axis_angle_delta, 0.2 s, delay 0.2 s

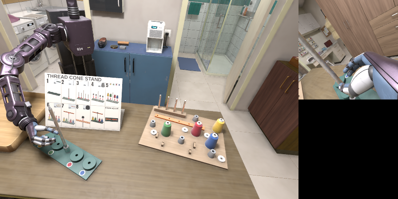R 638 -363 969, 55 78 -28, 82 -58 -1, 23, tips 13 22 104, 20 57 105, 6 57 105, -9 33 54, -18 33 47. Base. Camera 1188 -364 1516, -57 55 -61, 65 76 7

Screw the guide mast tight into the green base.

position: -0.3 -0.5 0.0; rotation: -0.19 -0.26 0.95 0.1; gripper: 2.3; thumb: 0.0 0.0 0.0; index: 0.0 0.1 0.0; middle: 0.0 0.0 0.0; ring: 0.0 0.0 0.0; little: 0.1 0.0 0.1
base: 0.0 0.0 0.0
